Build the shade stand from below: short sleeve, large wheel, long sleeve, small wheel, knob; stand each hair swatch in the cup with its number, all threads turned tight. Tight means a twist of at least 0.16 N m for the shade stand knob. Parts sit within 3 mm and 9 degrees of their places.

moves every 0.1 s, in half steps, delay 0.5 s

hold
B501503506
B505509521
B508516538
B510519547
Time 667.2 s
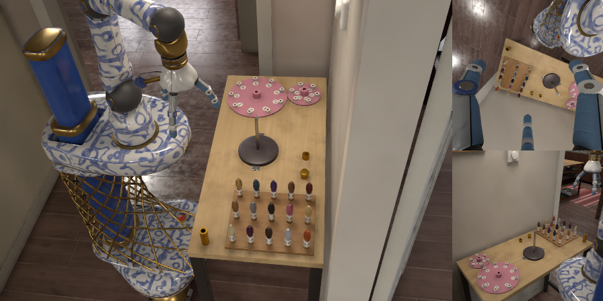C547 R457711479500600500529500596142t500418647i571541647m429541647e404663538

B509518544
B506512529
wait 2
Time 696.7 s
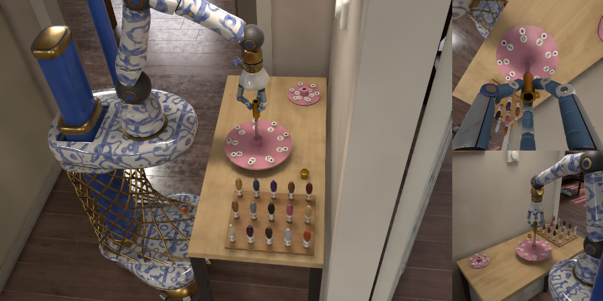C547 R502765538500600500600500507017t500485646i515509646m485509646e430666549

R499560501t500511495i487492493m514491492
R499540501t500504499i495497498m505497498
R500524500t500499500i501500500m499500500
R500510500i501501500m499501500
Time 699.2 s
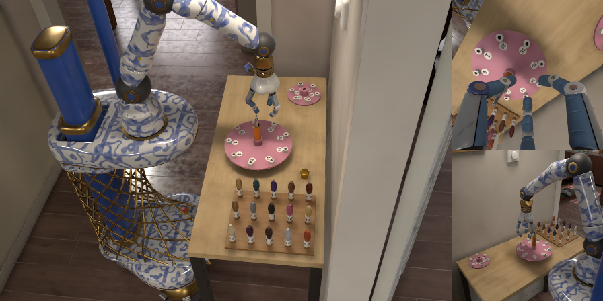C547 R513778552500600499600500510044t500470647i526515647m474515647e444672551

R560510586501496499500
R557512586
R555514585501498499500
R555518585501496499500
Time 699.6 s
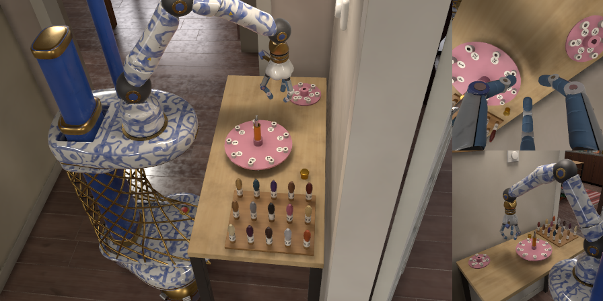C547 R525779570500600499599500512044t500470647i526515647m474515647e455678558

R552524582
R542540567501498499500
R529556551501498499500
R516570528501496499500
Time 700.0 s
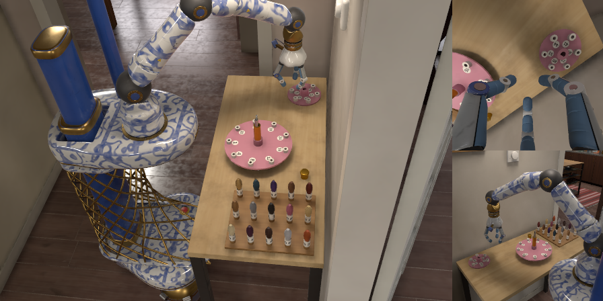C547 R538782588499600499599501514044t500470647i526515647m474515647e466689566

R506574511
R501558501
R499538499
R499518499
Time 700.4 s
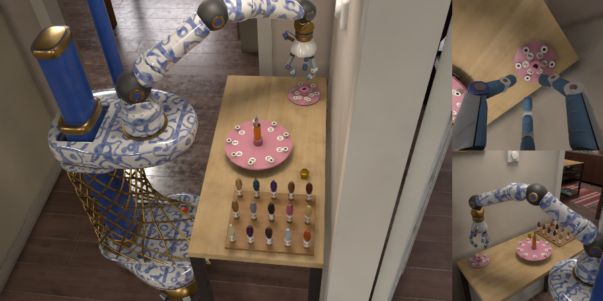C547 R548787605499600499599501516044t500470647i526515647m474515647e476704576

hold
hold
hold
R501508499
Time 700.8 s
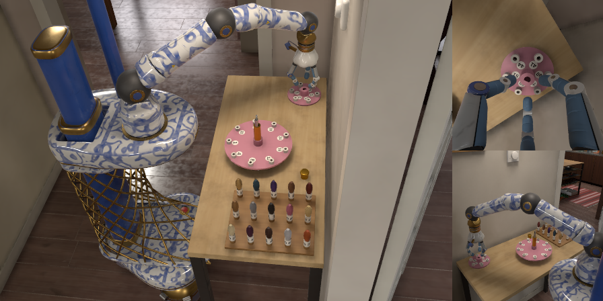C547 R550801609499600499598501518044t500470647i526515647m474515647e480713579

R503518497
R503526497
R501526499t500504500i498499500m503498500
R499520499t500506500i496498500m505497500
R499514499t500506500
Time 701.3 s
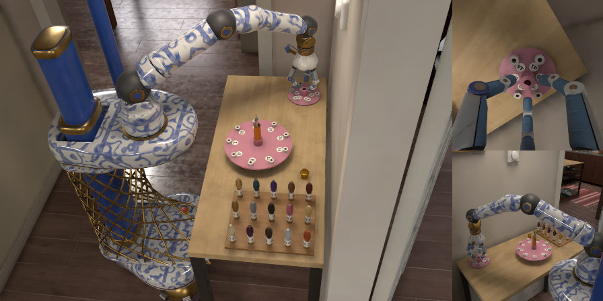C547 R550804609500600500598500518044t500470647i526515647m474515647e480714579

R500506500t500506500i496497500m505497500
Rt500506500i496497500m505497500
Rt500501500i496497500m505497500
Rt500502499i499500500m502499499
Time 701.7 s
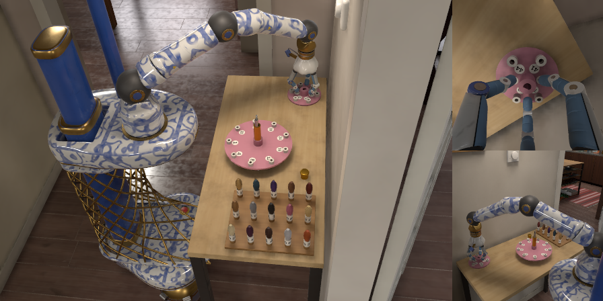C547 R551808608500600500598500518043t500471647i526515646m474515647e481717579

Rt500507497i493496497m508495496
Rt500514494i486492493m515491492
Rt500517492i480489489m520489489
hold
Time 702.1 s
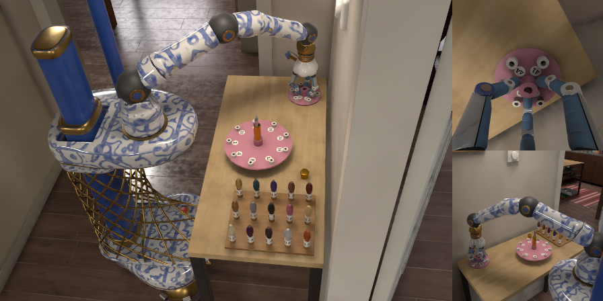C547 R551810608500600500598500518030t500478647i521512647m480511647e481717579

hold
Rt500514494
hold
R499496499
hold
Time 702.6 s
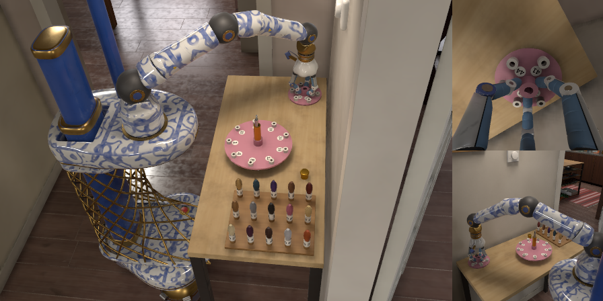C547 R551810608500600500598500518026t500480646i520512646m482510646e481717579

hold
R500500500
hold
R500492500
R499480499500498500500
R491464489500492500500
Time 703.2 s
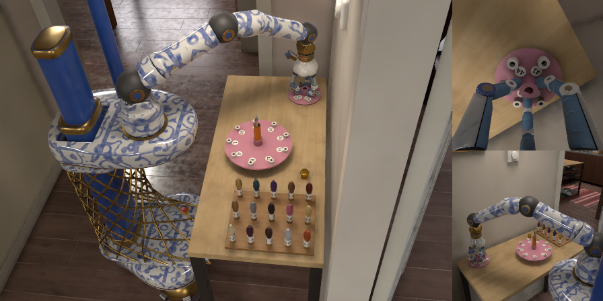C547 R550810608500600500598500518026t500480646i520512646m482510646e481717579

R482446473500482500500
R472432456500474500500
R462426447500468500500
R456428438500466500500
R453430433500466500500
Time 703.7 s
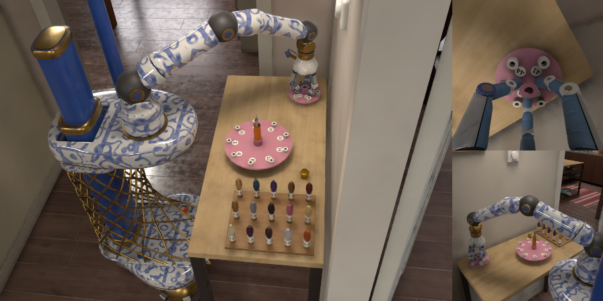C547 R550808608500600500598500519026t500480646i520512646m482510646e481716579

R453434430499466501500
R452438427499466501500
R451444426499466501500
R448448423499466501500i481488490m519490490
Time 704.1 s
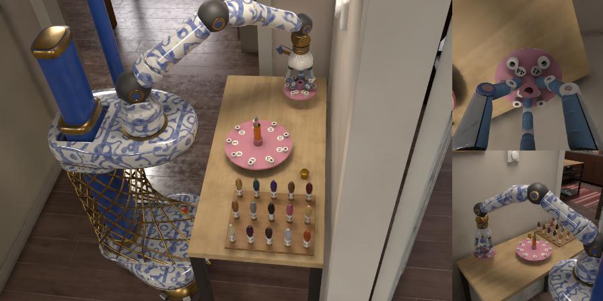C547 R544794599501600500593500538026t500480646i520512646m482510646e475702572

R447450422499466501500
R446454419499464501500
R445458418500464503500
R445460418500466503500
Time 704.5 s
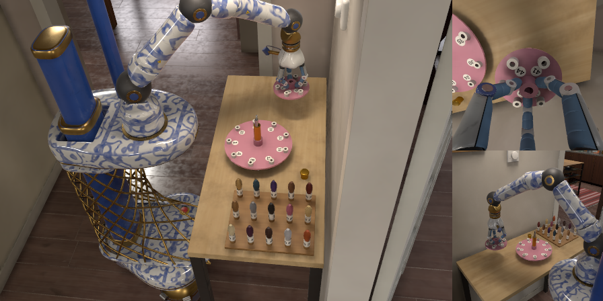C547 R534781584501600500581499559026t500480646i520512646m482510646e465686562

R445460418499466501500
R445462415499466501500
R446460419499468501500
R452458425499470501500
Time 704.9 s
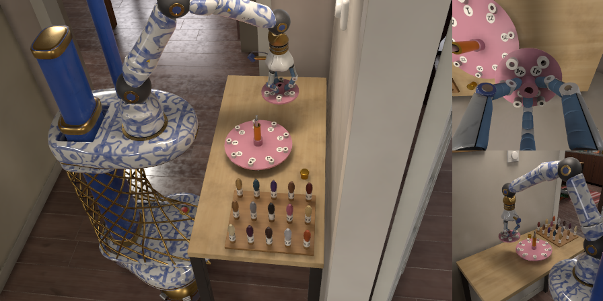C547 R523771567501600500563500578026t500480646i520511646m483511646e452676552

R462464438499474501500
R472474456499480501500
R485496475499484501500
R492524488500484500500
